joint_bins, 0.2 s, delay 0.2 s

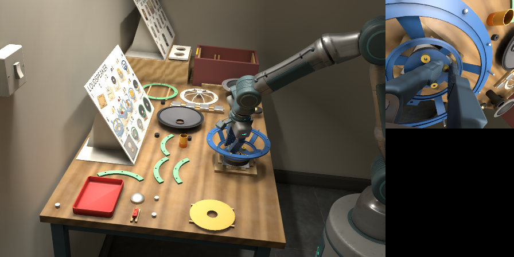R joints -6 15 115 -26 41 162, 540 -17 57, 22 -27 -94, 63 -69 35, 16. Torso joints 15. Base. Camera 185 1121 762, 35 -80 -49, -90 -44 8

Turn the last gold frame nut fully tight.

134 119 136 141 113 68 45 128 128 128 128
